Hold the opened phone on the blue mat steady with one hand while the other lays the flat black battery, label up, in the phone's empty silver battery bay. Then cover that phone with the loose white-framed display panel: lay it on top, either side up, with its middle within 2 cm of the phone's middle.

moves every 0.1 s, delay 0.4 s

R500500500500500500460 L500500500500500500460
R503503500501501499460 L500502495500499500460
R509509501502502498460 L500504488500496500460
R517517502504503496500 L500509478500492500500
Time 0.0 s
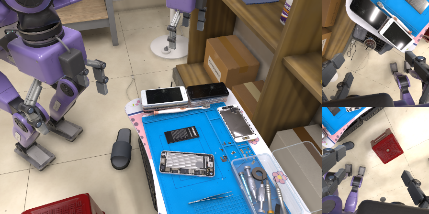C545 R448596348500600500449500414128e371550316 L511614443500600500448500414128e492565524

R524525503506504494460 L500513469500489500500
R529530503507505492460 L499516461500487500500
R532534504507505490460 L499518457500486499500
R533535505508506490460 L499521457499486499460
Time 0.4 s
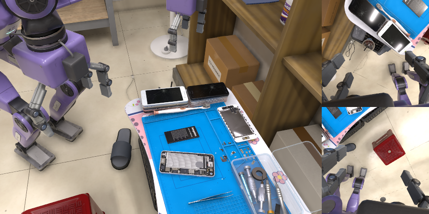C545 R452600349503600503446504416115e372551316 L511616437500600500454500411128e495567519

R532536505508506490460e506512497 L499522457499485500461e509512461
R531537506508506490460 L499524458499485500500e506511463
R531537505508506490470 L499526459499485499500e504513464
R530538506508506490500 L500529461499485499500
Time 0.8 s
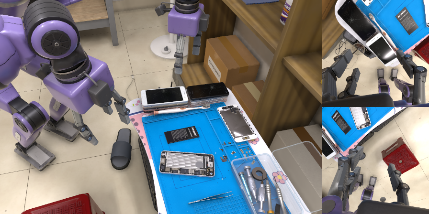C545 R463613350514598512442518421057e375556315 L511623422500600501471501404090e499571506

R528540506508506489500 L500532464500485499500
R525539507508506489500 L499534468500485499500
R523538507508506490500 L499536473499485500500
R519535506507506492500 L500535481499487500500
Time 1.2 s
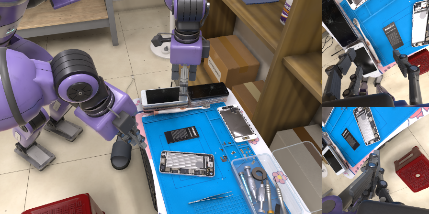C545 R479631353531593522438537431000e380564314 L510636401500600500497500400069e502579485

R514530506505504494500 L501532488499491499500e498513490
R509522504503502495500e505511501 L500524494499495499500
R505516503 L500517498
R503509502 L500510500
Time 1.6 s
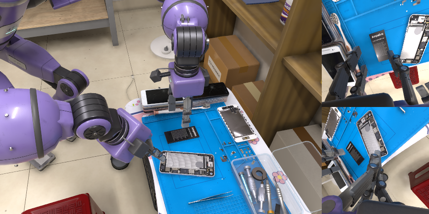C545 R489648356545584529439553442000e383575314 L510651389499600501519501402059e501588472

hold
hold
hold
hold
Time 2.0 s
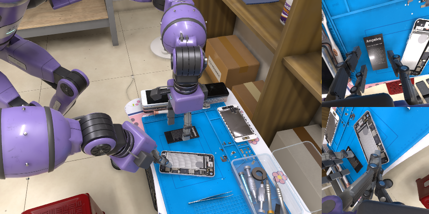C545 R492656357549582531440557444000e385579315 L510659387500600500524500403059e500591471

hold
hold
hold
L500500500500499500500
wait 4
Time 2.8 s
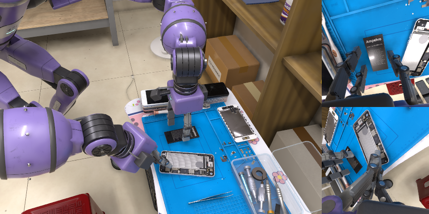C545 R492656357549582531440557444000e385579315 L510659387500600500524500403059e500591471

L500502499
L500504499
L500505499
L500504498
L500504498
L500505499
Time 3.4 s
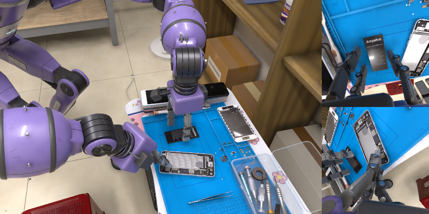C545 R492656357549582531440557444000e385579315 L510660387500600500525500403059e500591471

L500505500
L500505500
L500504500
L500500500
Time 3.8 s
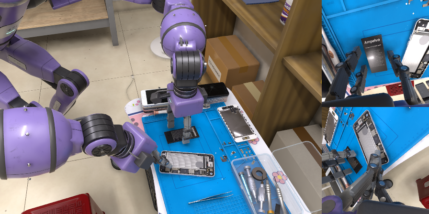C545 R492656357549582531440557444000e385579315 L510662386500600500525500403059e500592470

hold
hold
hold
hold
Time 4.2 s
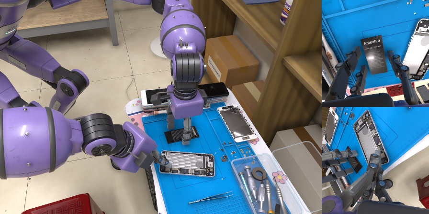C545 R492656357549582531440557444000e385579315 L510662386500600500525500403059e500593470

hold
L500499500500500500494
L500499500500500500490
L500499500500500500482
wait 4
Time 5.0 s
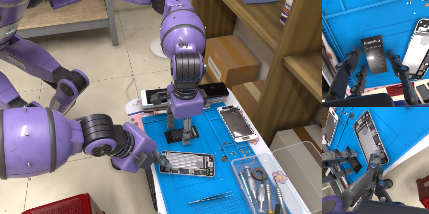C545 R492656357549582531440557444000e385579315 L510662386500600500525500403059e500593470

hold
L500500500500500500493
hold
hold
L500500500500500500504
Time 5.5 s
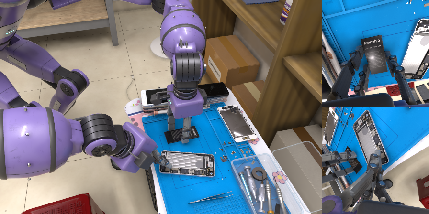C545 R492656357549582531440557444000e385579315 L510662386500600500525500403046e500593470

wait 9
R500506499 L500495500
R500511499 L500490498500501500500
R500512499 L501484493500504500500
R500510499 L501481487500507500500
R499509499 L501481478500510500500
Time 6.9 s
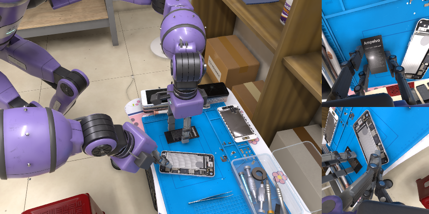C545 R492656357549582531440557444000e385579315 L510662386500600500525500403046e500592470

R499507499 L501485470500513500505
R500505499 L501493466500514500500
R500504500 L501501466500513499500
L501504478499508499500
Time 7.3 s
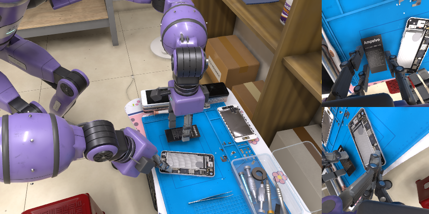C545 R492661357549582531440557444000e386582315 L510655382500600500517500401047e499589464

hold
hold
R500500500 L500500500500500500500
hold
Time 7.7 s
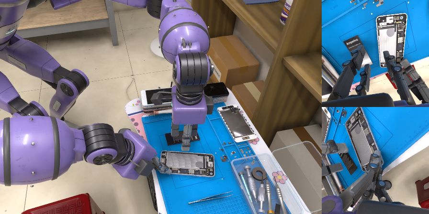C545 R492662356549582531440557444000e386582315 L510652369499600501499501400042e496589452

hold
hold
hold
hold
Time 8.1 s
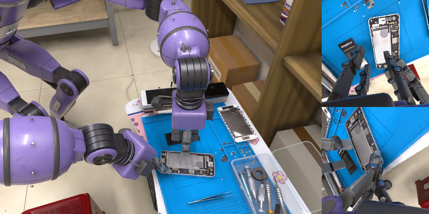C545 R492662356549582531440557444000e386582315 L510653368500600500496500400042e495589450

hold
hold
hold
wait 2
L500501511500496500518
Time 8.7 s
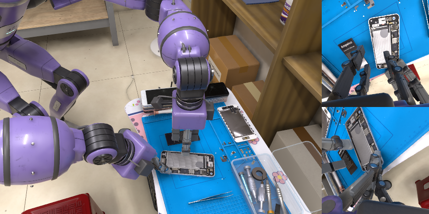C545 R492662356549582531440557444000e386582315 L510653368500600500496500400042e495589451

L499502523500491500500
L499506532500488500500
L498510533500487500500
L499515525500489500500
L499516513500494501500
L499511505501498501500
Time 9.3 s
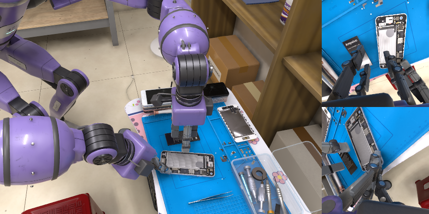C545 R492662356549582531440557444000e386582315 L510653374500600500505500400044e498590460

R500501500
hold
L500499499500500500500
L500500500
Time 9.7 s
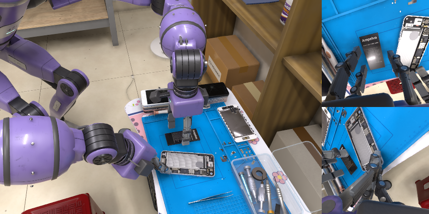C545 R492662356549582531440557444000e386582315 L509659383500600499518500402060e499593467

L500500500
hold
hold
hold
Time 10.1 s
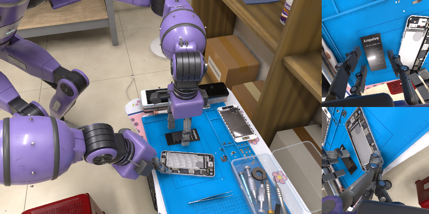C545 R492662356549582531440557444000e386582315 L509659384500600500519500402060e499593467

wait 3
L500501500
L500503501500499500500
L500505501
L500505501
L500505500
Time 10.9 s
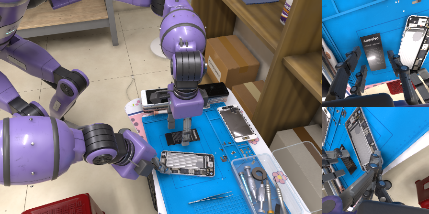C545 R492662356549582531440557444000e386582315 L509660384500600500519500402060e499593467

L500504500
L500503500
L500503500
L500503500e500498500
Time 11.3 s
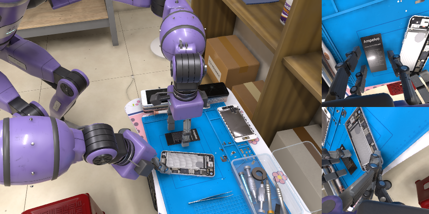C545 R492662356549582531440557444000e386582315 L509662384500600500520500402060e499594467

L500504500
L500505500
L500500500
hold
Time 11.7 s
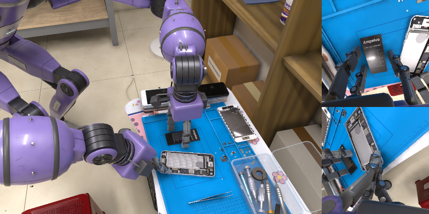C545 R492662356549582531440557444000e386582315 L509662384500600500520500402060e499595467

R500500500
hold
hold
hold
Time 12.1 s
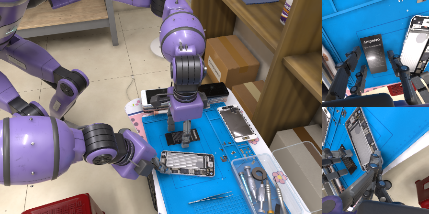C545 R492662356549582531440557444000e386582315 L509662384500600500520500402060e499594467

L500500500500500500493
L500499500500500500490
L500499500500500500490
hold
L500500500500500500490
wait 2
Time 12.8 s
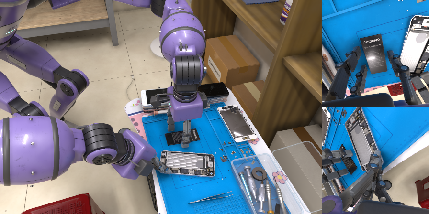C545 R492662356549582531440557444000e386582315 L509662384500600500520500402057e499594467

hold
hold
hold
hold
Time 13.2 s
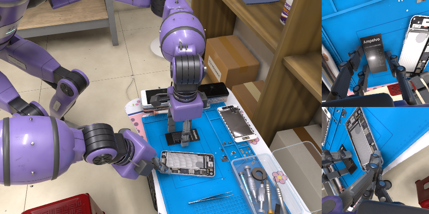C545 R492662356549582531440557444000e386582315 L509662384500600500520500402050e499594467

L500500500500500500493
hold
hold
L500500500500500500504
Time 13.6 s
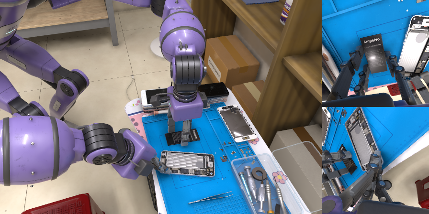C545 R492662356549582531440557444000e386582315 L509662384500600500520500402046e499594467

hold
hold
hold
hold
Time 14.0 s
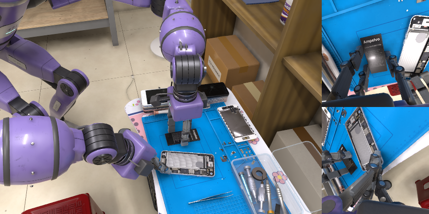C545 R492662356549582531440557444000e386582315 L509662384500600500520500402046e499594467

hold
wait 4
R500502500 L500494499
R500504500 L501488497500501500500
L501480490500505500500
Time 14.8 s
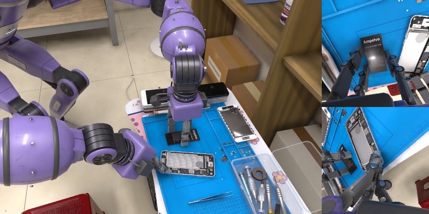C545 R492662356549582531440557444000e386582315 L509662384500600500520500402046e499594467

R501503500 L501478482500510500500
L501483471500513500500
L501491464500514500500
L501503464500513499500
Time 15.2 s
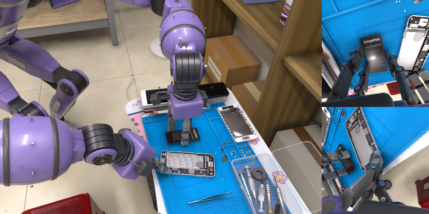C545 R491662356549582531440557444000e385582315 L510658383500600500518500402046e499592466

L501512470500512499500
L501515481499507499500
L501513491499502499500
L501508498
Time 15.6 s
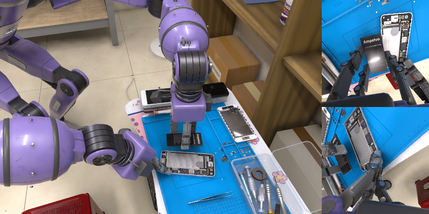C545 R491662356549582531440557444000e386582315 L510652372499600500501500400046e496590455

hold
L500501500
hold
hold
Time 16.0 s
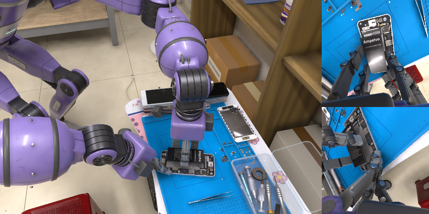C545 R491662356549582531440557444000e386582315 L510658363500600500490500401046e492592445

hold
hold
hold
hold
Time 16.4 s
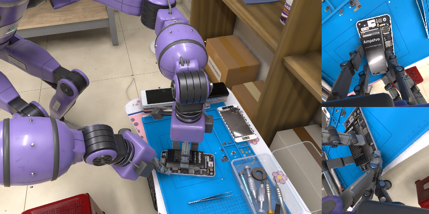C545 R491663356549582531440557444000e386582315 L510658363500600500490500401046e492592445

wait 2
L501501500
L501503499
L501504498
L500504499
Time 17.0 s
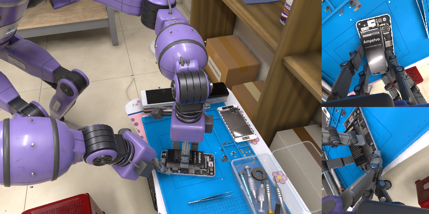C545 R492663356549582531440557444000e386582315 L510658363500600500490500401046e492592445

L500503500
L500503500
L500503500e500498499
L500503500
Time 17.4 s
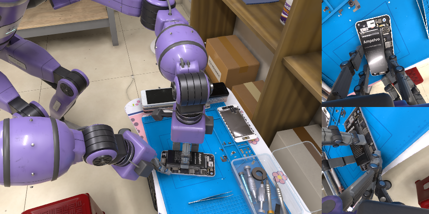C545 R492663356549582531440557444000e386582315 L510659362500600500490500401046e491593444

hold
L501502500
L501503500
L501504500
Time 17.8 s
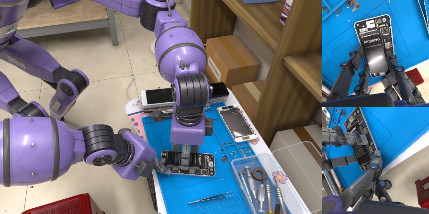C545 R492663356549582531440557444000e386582315 L510661362500600500490500401046e491593444

R500501500 L500500500
hold
hold
hold
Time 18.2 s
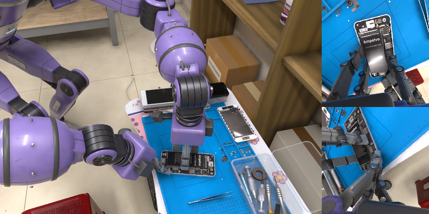C545 R492662356549582531440557444000e386582315 L510661362500600500490500401046e491593444

hold
hold
L501501500500500500510
L501501500500501500509
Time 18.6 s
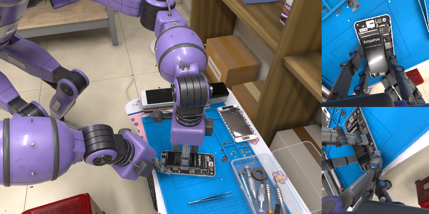C545 R492662356549582531440557444000e386582315 L510661362500600500490500401046e491593444

hold
L500501500500500500500
hold
hold
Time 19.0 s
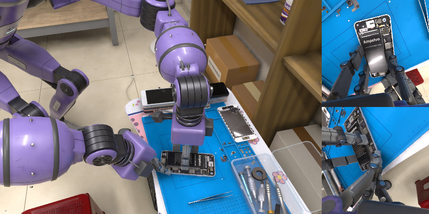C545 R491663356549582531440557444000e386582315 L510661362500600500489500401046e491593444

hold
hold
hold
hold
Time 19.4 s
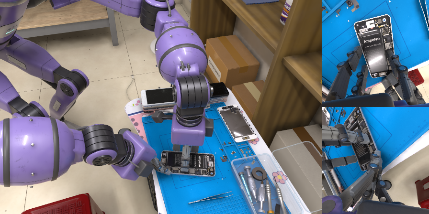C545 R491663356549582531440557444000e386582315 L510661362500600500489500401055e491593444

L501494501
R500500499 L502486502500501500500
R500496500 L507479506500504500500
R500490499 L513476511500509500532
R498482497499500501500 L522477519500517500500
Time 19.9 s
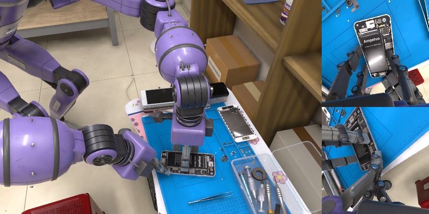C545 R492662356549581531440557444000e386582315 L510661362500600500489500401055e491593444

R494476495499500502500 L530480526500524500500
R491473493498500504500 L535486529500527500500
R487473489497500507540 L536492530501528500500e507490517
R485473487496500509540 L536498531501528500500
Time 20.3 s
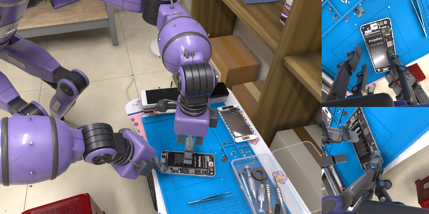C545 R491660356549582531440557444000e384580315 L515651366500600500479500402055e494588449

R482474486496500509540 L536502531500527500500
R481476485496500509540 L536507531500527500500
R480478483496501509540e493484500 L535510530500527499500
R481480483496501509540e493485500 L531513526500526499500
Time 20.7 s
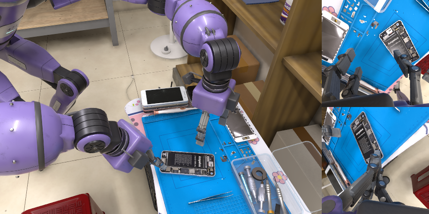C545 R486648352542586527435550442000e381573314 L530646378500600500441500419087e498584457

R481482484496500508540e494488500 L527516523500523499500e501503504
R484486486497500507540 L521519518501519500500e498505498
R487488488498500506540 L514517512501515499500
R490493492498500505536 L507516506500508499500
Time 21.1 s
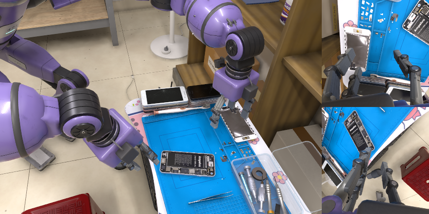C545 R478637345531593521429538440047e377566314 L546649392500600500413500450087e499586462

R494495495 L504512502500503499500
R497497498499500501500
L500501499500500500500
L500500500
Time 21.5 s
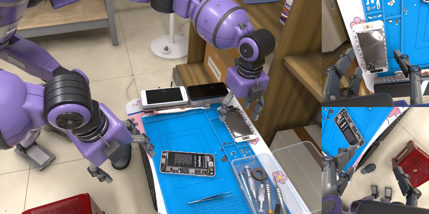C545 R471632340523596518426529439105e375564314 L554656398500600500404500473087e499588462

hold
L500501500
L500504498
L499506496
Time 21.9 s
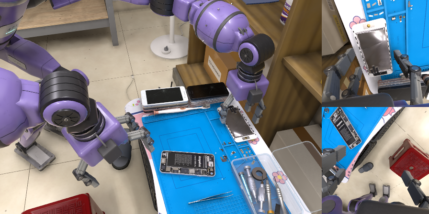C545 R470630338521597516425526439128e374563314 L555659399500600500403500476087e498589461

L499506496
L500504499
L500502500
L500501500
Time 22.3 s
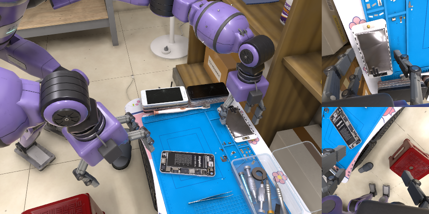C545 R470630338520597516425526439128e374563314 L554661398500600500403500476087e498590460

L500500500500500500482
L500500500
hold
hold
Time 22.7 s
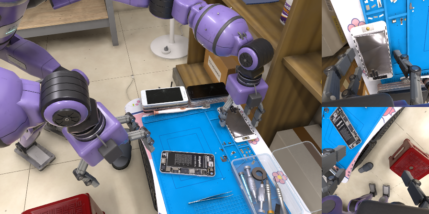C545 R470630338520597516425526439128e374563314 L554662398500600500403500476087e498591459

hold
hold
L500500500500500500493
L500500500500500500504
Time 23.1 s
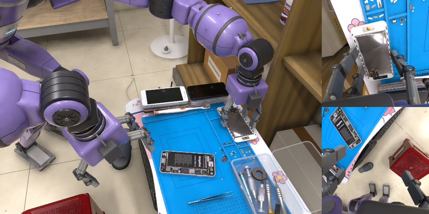C545 R470630338520597516425526439128e374563314 L554662398500600500403500476074e498591459

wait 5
L500495499
L498489498500499500500
L494481495500495500500
L489478490500491500500
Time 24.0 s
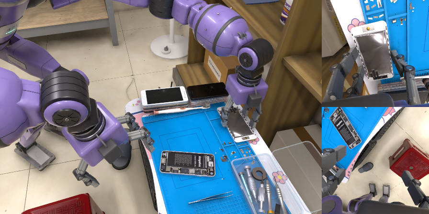C545 R470630338520597516425526439128e374563314 L554662398500600500403500476073e498591459

L481478483500484500500
L473480475500477500500e500490496
L468485470500474501500e498492490
L466490468500473501500e496496486
